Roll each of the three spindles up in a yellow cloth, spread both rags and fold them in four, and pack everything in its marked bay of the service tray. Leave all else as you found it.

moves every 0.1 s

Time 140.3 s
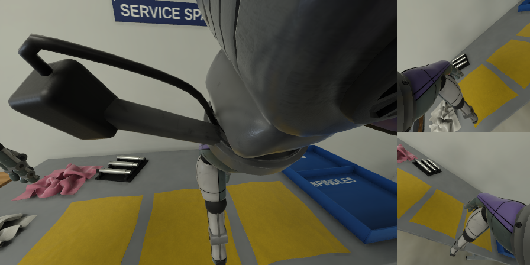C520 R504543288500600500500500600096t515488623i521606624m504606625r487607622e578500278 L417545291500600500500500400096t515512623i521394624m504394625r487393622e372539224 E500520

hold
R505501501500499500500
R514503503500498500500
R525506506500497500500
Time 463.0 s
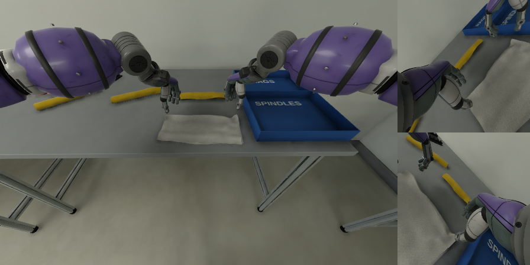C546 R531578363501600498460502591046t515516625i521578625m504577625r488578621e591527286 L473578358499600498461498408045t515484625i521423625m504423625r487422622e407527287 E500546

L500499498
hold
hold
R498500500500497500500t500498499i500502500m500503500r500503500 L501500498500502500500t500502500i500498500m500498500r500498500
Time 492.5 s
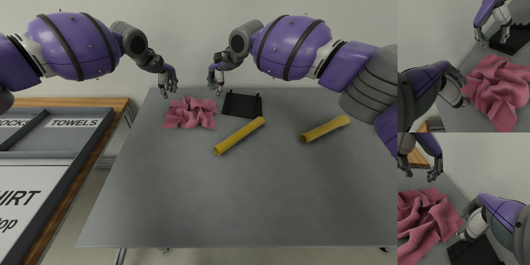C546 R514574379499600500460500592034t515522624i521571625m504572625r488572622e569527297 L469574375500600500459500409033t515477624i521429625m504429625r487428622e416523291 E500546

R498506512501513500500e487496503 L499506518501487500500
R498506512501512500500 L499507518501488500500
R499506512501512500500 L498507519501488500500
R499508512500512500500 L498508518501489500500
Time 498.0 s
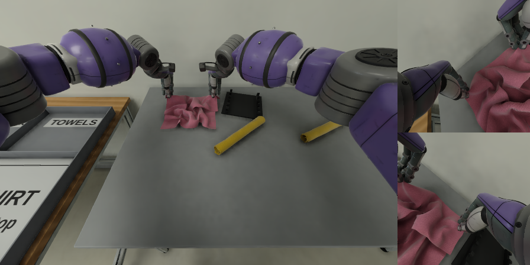C546 R513581386500600505486495599000t515537626i522550626m504549626r487547622e562528299 L466580385501600504484505401000t514461626i521449626m503451626r487453622e423525295 E500546

R501475487502500501500e518484495 L493475489503499500500e482485490
R501474487502501500500e516485494 L493475489503500499500e482486491
R501475487503501500500e515484494 L493475489503500499500
R501476487503500501500 L494476488502499499500
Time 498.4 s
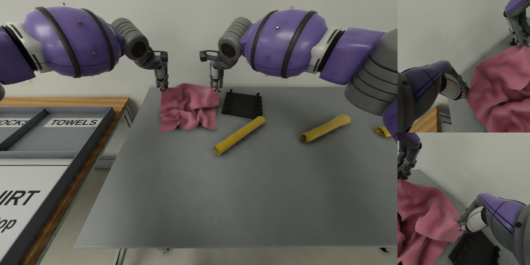C546 R514570380499600509487491599000t515537626i522550626m504549626r487547622e569521296 L463570380502600509485510402000t514461626i521449626m503451626r487453622e415518290 E500546

R501475487503500501500 L495475488502499500500
R501476487502501500500 L496476487502500500500
R501476486502501500500 L495476487503500500500
R500475486502500500500 L495476486503500499500
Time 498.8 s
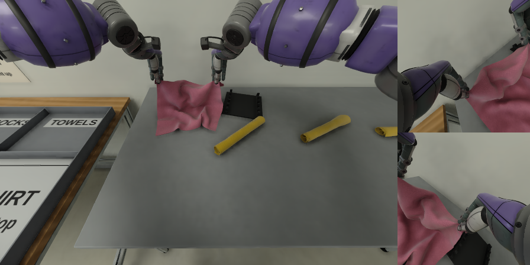C546 R514559375498599514488486598000t515537626i522550626m504549626r487547622e575516293 L461559375502599514486514402000t514461626i521449626m503451626r487453622e409514286 E500546

R501477486502500500500 L496477485502500499500
R501477486503500500500e510486492 L496476486502499500500e489488488
R501476485503500501500e510485491 L496476486502499500500e490487488
R501476485502500501500 L496477485502500500500e490489488
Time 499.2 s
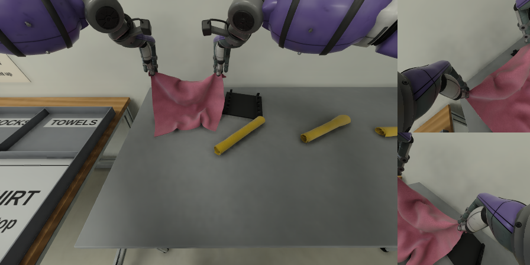C546 R514551370498598518488482598000t515537626i522550626m504549626r487547622e579510290 L460550370502599517487517402000t514461626i521449626m503451626r487453622e404509281 E500546

R501476485502501500500 L496476485502500499500
R500476486502501500500 L496476486503500499500
R501476485502500500500 L496476486503500500500
R501477485502500500500 L496477485502500500500
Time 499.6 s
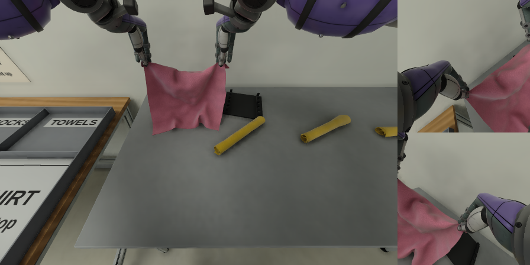C546 R515539363497598521489479597000t515537626i522550626m504549626r487547622e582505287 L458539363503598522487522403000t514461626i521449626m503451626r487453622e400506276 E500546

R500477484502500500500 L498477484
R500478484502500500500 L497478484501499500500
R500477484 L498478484502500500500
R500478483501500501500e504487491 L498478483e493498492
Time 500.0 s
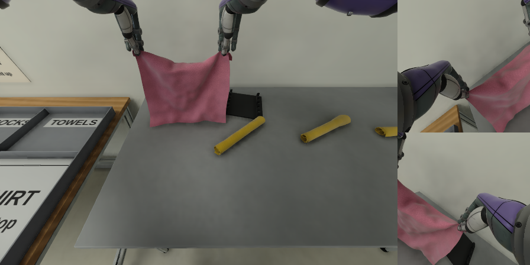C546 R515529356497597524489476596000t515537626i522550626m504549626r487547622e584501284 L457529356503597524488524404000t514461626i521449626m503451626r487453622e397503271 E500546

R500477483502500501500 L498477483501500500500e494499493
R500478483 L498478483501500500500e495500494
R500479484501500500500 L498478484502500500500e495500494
R499482486 L498482486e496500495
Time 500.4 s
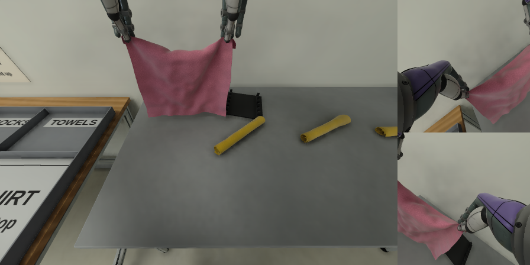C546 R515520349496596527489473596000t515537626i522550626m504549626r487547622e586496280 L456520349503596527487527404000t514461626i521449626m503451626r487453622e394503268 E500546

R500487490501500500500e501498498 L499487490
R500494495 L500494495500500499500
L500498499
L499500501500500500500
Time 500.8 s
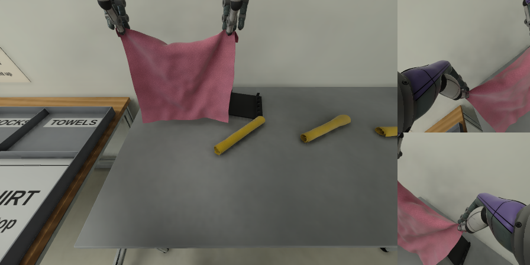C546 R515516346496596528489472595000t515537626i522550626m504549626r487547622e587496279 L456516346504596527488528405000t514461626i521449626m503451626r487453622e393503267 E500546

hold
L500500500
hold
hold
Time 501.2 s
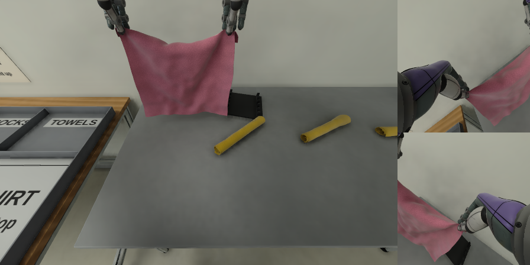C546 R515516346496596527489472595000t515537626i522550626m504549626r487547622e587496279 L455516346504596527488527405000t514461626i521449626m503451626r487453622e393503267 E500546

hold
hold
hold
hold
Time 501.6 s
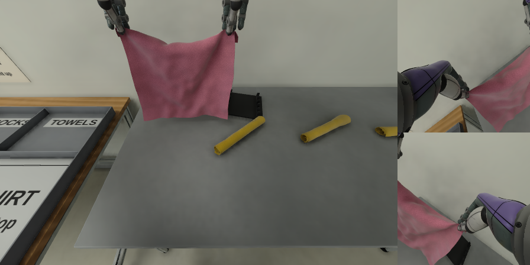C546 R515516346496596527489472595000t515537626i522550626m504549626r487547622e587496279 L456516346504596527488527405000t514461626i521449626m503451626r487453622e393503267 E500546

hold
hold
hold
hold
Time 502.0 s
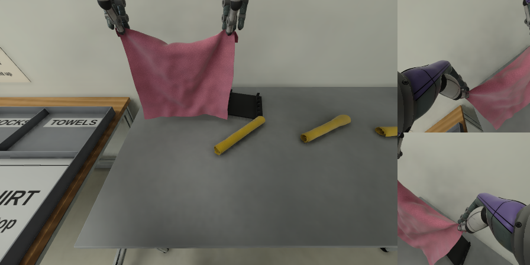C546 R515516346496596527489472595000t515537626i522550626m504549626r487547622e587496279 L456516346504596527488527405000t514461626i521449626m503451626r487453622e393503267 E500546

hold
hold
hold
hold
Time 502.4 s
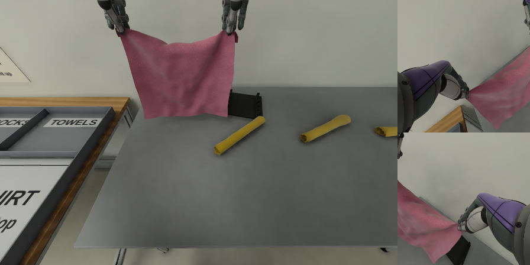C546 R515516346496596527489472595000t515537626i522550626m504549626r487547622e587496279 L456516346504596527488527405000t514461626i521449626m503451626r487453622e393503267 E500546

hold
hold
hold
hold
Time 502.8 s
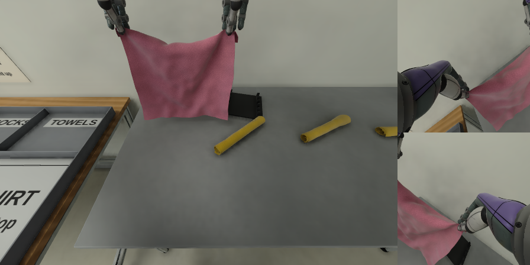C546 R515516346496596527489472595000t515537626i522550626m504549626r487547622e587496279 L456516346504596527488527405000t514461626i521449626m503451626r487453622e393503267 E500546

hold
hold
hold
hold
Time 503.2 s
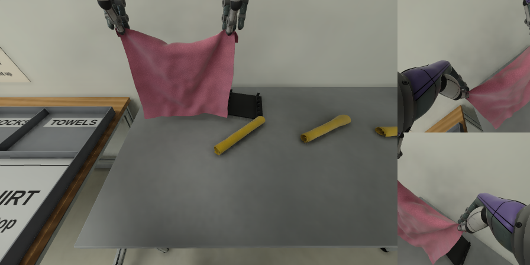C546 R515516346496596527489472595000t515537626i522550626m504549626r487547622e587496279 L456516346504596527488527405000t514461626i521449626m503451626r487453622e393503267 E500546

hold
hold
hold
hold
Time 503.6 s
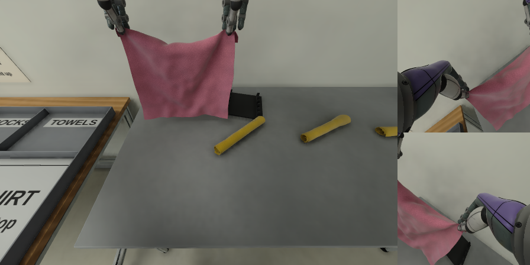C546 R515516346496596527489472595000t515537626i522550626m504549626r487547622e587496279 L456516346504596527488527405000t514461626i521449626m503451626r487453622e393503267 E500546

hold
hold
hold
hold
